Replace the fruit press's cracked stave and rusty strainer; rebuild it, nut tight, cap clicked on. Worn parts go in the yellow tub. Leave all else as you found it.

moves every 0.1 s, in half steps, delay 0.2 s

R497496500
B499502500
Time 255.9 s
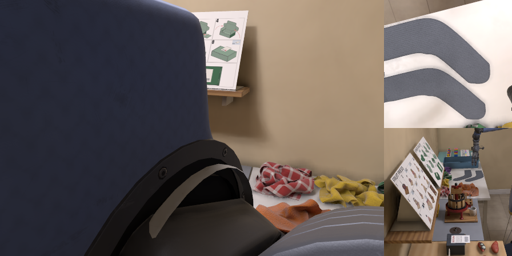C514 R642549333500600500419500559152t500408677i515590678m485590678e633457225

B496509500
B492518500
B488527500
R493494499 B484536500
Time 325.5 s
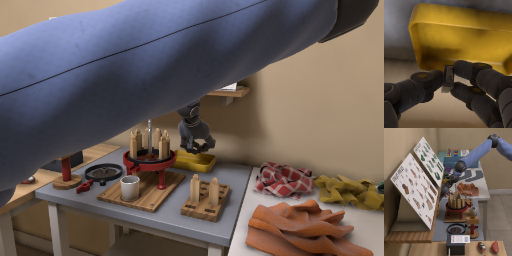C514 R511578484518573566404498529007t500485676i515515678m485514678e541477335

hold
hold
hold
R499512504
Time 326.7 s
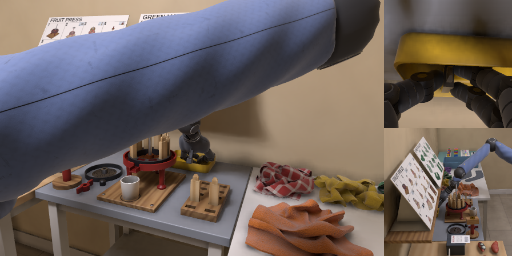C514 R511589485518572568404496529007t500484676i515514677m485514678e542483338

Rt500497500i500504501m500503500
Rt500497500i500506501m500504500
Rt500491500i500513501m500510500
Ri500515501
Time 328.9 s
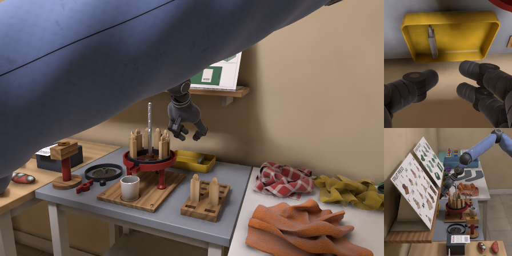C514 R498557472515577562408488537025t500476676i515523678m485523678e536462328

R425414459495512506500e462436492
R423414458496512505500e458436491
R424418453495512503500e458438489
R428420449496512502500e453438488
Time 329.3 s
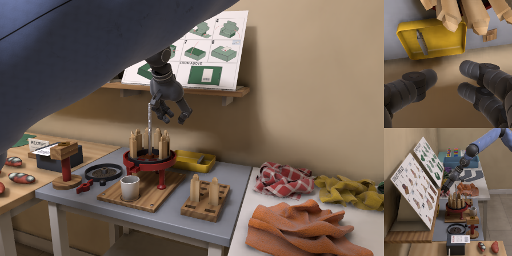C514 R483539463516579559412484545026t500475677i515523678m485524678e528448325

R433428440496512499500e456440482
R442442432495512496500e458446479
R453468438497512495500e465458486
R457496452497510495500e469468503
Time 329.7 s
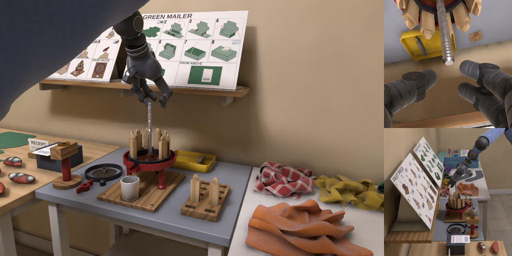C514 R470525450521580555416486553026t500475677i515523678m485524678e519435321

R453524472497506495500e469478529
R449542489497506495500e465484552
R450556513498504493500e462496575
R458562533498502493500e463506586
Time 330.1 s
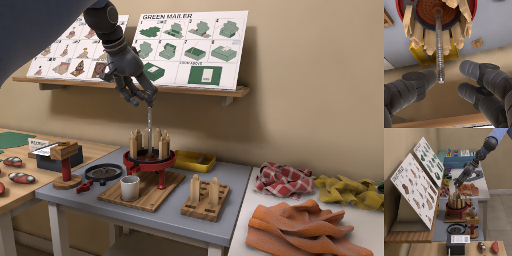C514 R461529443527580553419489558026t500475677i515523678m485524678e511430325

R473562548498500493500e470516587
R488556552499498492500e477524579
R497548539e489524558
R499538520501498496500e498522537
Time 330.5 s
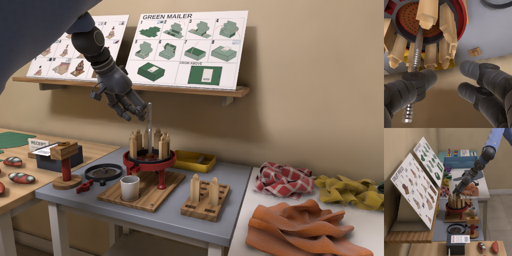C514 R456542452532579552419495558026t500475677i515523678m485524678e503431343

R499520504500498497500
hold
hold
hold
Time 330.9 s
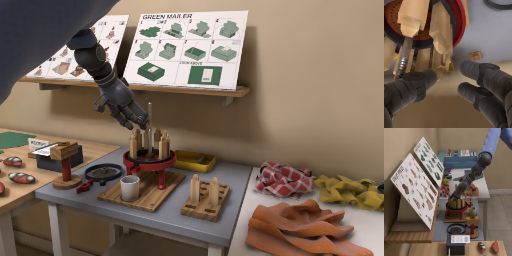C514 R456547455533579552418497557026t500475677i515523678m485524678e502434348

R498512499
R498528496500502500500
R498540496
R497540497
R497534500
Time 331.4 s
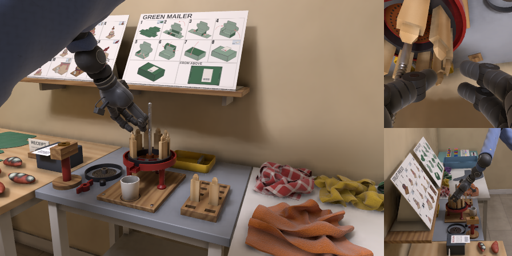C514 R456551454533579552419496558026t500475677i515523678m485524678e503436351

R497526500e504514514
R498512499
R497502497
hold
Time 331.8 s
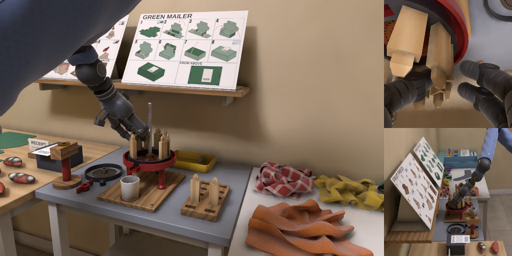C514 R456558454533579552419496558026t500475677i515523678m485524678e503439354

Rt500504500i500495500m500495500
Rt500505500i500494500m500494500
Rt500505500i500494500m500494500
Rt500505500i500494500m500494500
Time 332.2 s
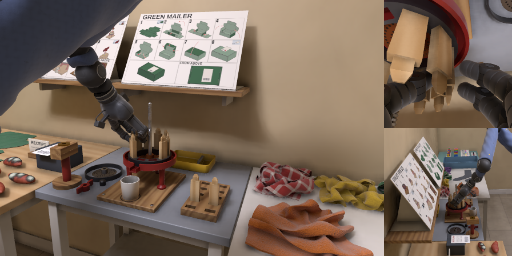C514 R456558454533579552419496558022t500477677i515521678m485521679e503439354

Rt500505500i500494500m500494500
Rt500505500i500494500m500494500
Rt500501500i500499500m500494500
Rt500504498i500496498m500496498
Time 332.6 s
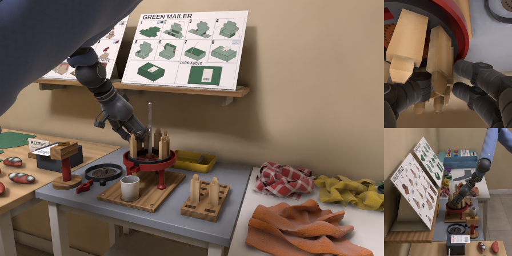C514 R456558454533579552419496558010t500483677i515515679m485515679e503439354

Rt500510495i500492496m500493496
Rt500515493i500489495m500490495
Rt500515493i500489495
Rt500514494
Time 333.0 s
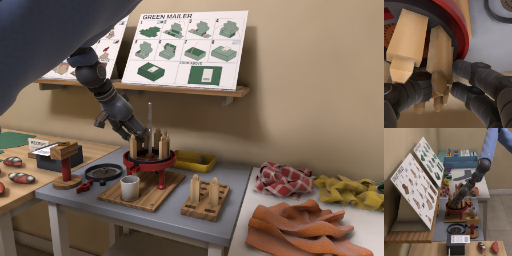C514 R456558454533579552419496558008t500483676i515514678m485513678e503439354

Rm500489496
Ri500489496
hold
R497494500
R497476500
R497456500
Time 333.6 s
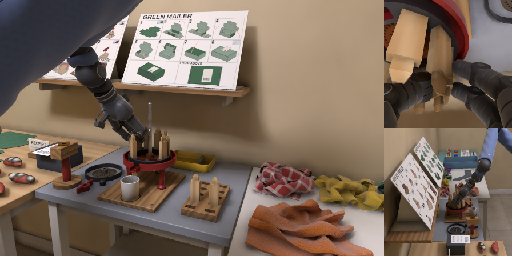C514 R456558454533579552419496558007t500484676i515513678m485513678e503439354

R490444502494494498500
R482442509490488497500e489476478
R475436521484480494500
R474434528480474496500
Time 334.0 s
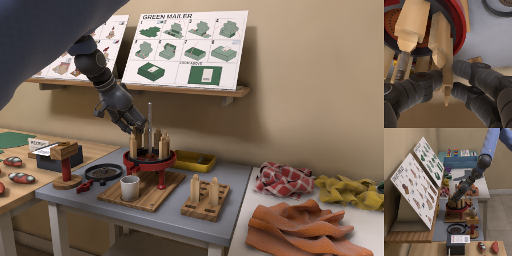C514 R455548455532580550416499555007t500484676i515513678m485513678e502434349

R491440526480472499500
R515448520482472503500
R547456512483470504500e548514454
R572462507484466507500e561522444
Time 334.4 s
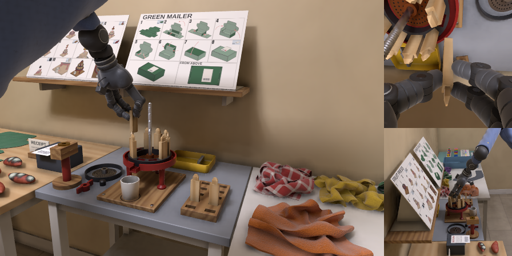C514 R453536460524587544407507537007t500484676i515513678m485513678e502432345

R588470503487464510500e570532436
R595478495488464511500e573540436
R595490488490464510500e569542438
R591498481492464509500e563542443
